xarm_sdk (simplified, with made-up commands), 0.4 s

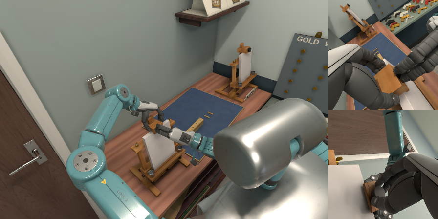R 494 43 1119, 95 25 -18, -3 65 76, 17, tips 15 30 124, 24 61 125, 6 62 126. L 533 53 1117, -20 -5 -98, -23 97 0, 48, tips 16 -15 124, 24 -78 125, 6 -78 126. Base. Camera -17 299 1696, 68 -37 -64, -52 -85 -6
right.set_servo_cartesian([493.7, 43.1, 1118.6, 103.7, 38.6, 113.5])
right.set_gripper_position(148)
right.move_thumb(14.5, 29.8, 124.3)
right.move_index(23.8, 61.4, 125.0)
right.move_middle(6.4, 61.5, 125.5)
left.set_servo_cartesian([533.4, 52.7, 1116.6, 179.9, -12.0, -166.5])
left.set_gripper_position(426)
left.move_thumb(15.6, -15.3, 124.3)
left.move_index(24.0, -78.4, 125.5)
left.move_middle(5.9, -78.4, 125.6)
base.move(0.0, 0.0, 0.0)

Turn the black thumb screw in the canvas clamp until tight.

right.set_servo_cartesian([493.7, 42.8, 1118.9, 103.6, 38.8, 113.6])
right.set_gripper_position(222)
right.move_thumb(14.5, 24.1, 124.4)
right.move_index(23.9, 67.5, 125.5)
right.move_middle(6.3, 68.1, 126.0)
left.set_servo_cartesian([533.6, 53.2, 1116.7, 180.0, -12.0, -166.7])
left.set_gripper_position(295)
left.move_thumb(16.9, -50.1, 114.3)
left.move_index(22.7, -59.7, 121.3)
left.move_middle(5.8, -61.3, 121.2)
base.move(-0.1, 0.1, 0.0)
